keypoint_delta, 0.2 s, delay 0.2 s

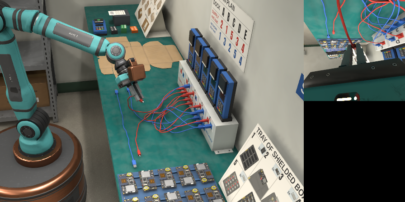R -26 938 1369, 49 67 -56, 75 1 66, 12. Base. Camera 1098, 2 57 82, 100 -3 0

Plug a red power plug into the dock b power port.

R537501551553499551525499544 B500500500
